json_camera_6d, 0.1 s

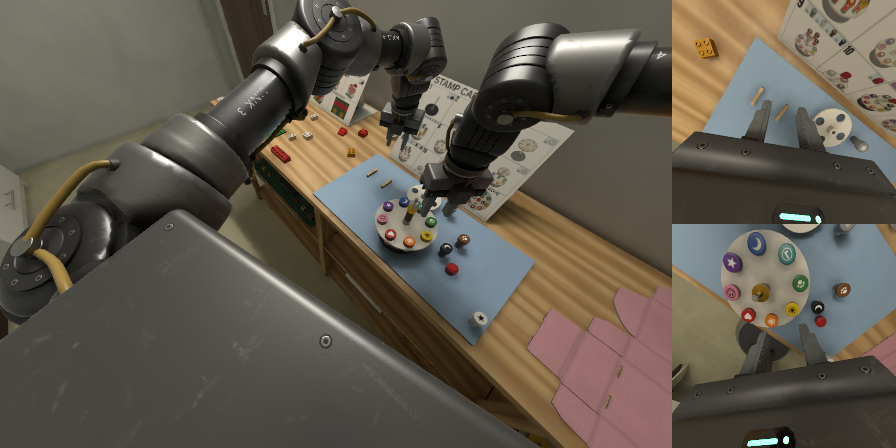R 225 -30 506, 0 55 83, 100 -3 2, 41. L 191 -255 711, 9 40 91, 90 37 -25, 35. Camera 598, 0 -56 -83
{"right": {"position": [0.225, -0.030, 0.506], "rotation": [-0.033, -0.832, 0.554, 0.999, -0.028, 0.017], "gripper": 0.041}, "left": {"position": [0.191, -0.255, 0.711], "rotation": [0.434, -0.839, 0.328, 0.897, 0.368, -0.247], "gripper": 0.035}}

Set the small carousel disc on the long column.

{"right": {"position": [0.251, 0.022, 0.500], "rotation": [0.020, -0.827, 0.561, 1.000, 0.016, -0.012], "gripper": 0.041}, "left": {"position": [0.226, -0.210, 0.708], "rotation": [0.464, -0.827, 0.319, 0.881, 0.393, -0.264], "gripper": 0.035}}
